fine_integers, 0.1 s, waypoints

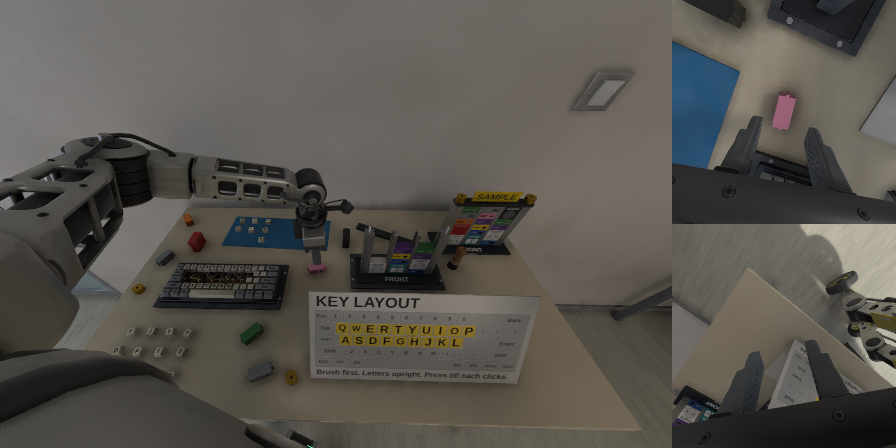R 300 -379 260, 0 0 -100, -94 35 0, 44. L 444 195 85, 0 0 -100, -89 -45 0, 44. Base. Head 19 45. Camera 117 27 557, 67 23 -71, 33 -94 0
30012,-37878,26000,-17937,25786,-7,4382,44443,19544,8493,26747,-16443,89,4382,0,0,0,3333,7858

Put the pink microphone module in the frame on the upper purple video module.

30018,-37880,26004,-17957,25737,34,4382,44443,19637,4588,26747,-16444,71,4382,-14,9,-6,3278,7857
